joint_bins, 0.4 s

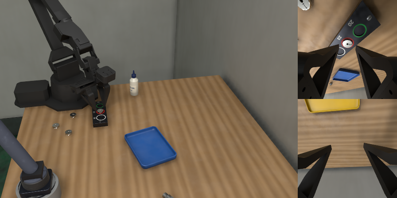R joints 1 -5 100 -2 83 4, 396 -471 200, 2 -4 -100, 4 100 -4, 66. L joints 56 -34 159 -1 39 1, 166 319 41, 17 -22 -96, 82 57 1, 34. Camera 174 -533 621, 15 82 -55, 98 -19 0

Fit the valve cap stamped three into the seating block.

128 128 128 128 128 128 255 128 102 105 130 177 125 132
